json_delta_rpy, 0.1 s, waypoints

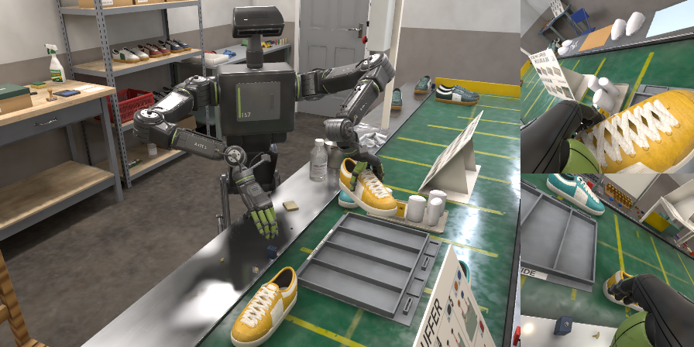R 522 -51 139, 0 2 -100, 88 47 1, 96, tips 16 -13 123, 21 106 124, 4 106 125, -12 107 122, -28 104 102. L 486 284 229, -4 0 -100, 23 -97 -1, 74, tips 15 0 124, 21 -89 125, 4 -88 126, -12 -89 122, -27 -89 109. Base. Camera 1613 -209 837, -89 13 -43, 15 99 -1

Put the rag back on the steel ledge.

{"right": {"position": {"x": -0.3, "y": -0.7, "z": 0.0}, "rotation": {"roll": -0.3, "pitch": -0.3, "yaw": 0.5}, "thumb": {"thumb_x": 0.2, "thumb_y": -0.7, "thumb_z": -0.1}, "index": {"index_x": 0.0, "index_y": 0.2, "index_z": 0.3}, "middle": {"middle_x": 0.5, "middle_y": 0.0, "middle_z": -0.1}, "ring": {"ring_x": 0.1, "ring_y": 0.2, "ring_z": 0.0}, "little": {"little_x": -0.3, "little_y": -0.3, "little_z": 0.4}}, "left": {"position": {"x": 8.1, "y": 4.3, "z": -13.4}, "rotation": {"roll": 0.0, "pitch": -0.6, "yaw": 4.8}, "grip": 0.62, "thumb": {"thumb_x": 1.5, "thumb_y": -47.0, "thumb_z": -7.0}, "index": {"index_x": -0.4, "index_y": 25.1, "index_z": -2.4}, "middle": {"middle_x": -0.3, "middle_y": 12.9, "middle_z": -1.2}, "ring": {"ring_x": 0.4, "ring_y": 5.9, "ring_z": -0.1}, "little": {"little_x": -0.4, "little_y": 1.1, "little_z": -0.1}}, "base": {"forward": 0.0, "left": -0.2, "turn_left": -0.1}}
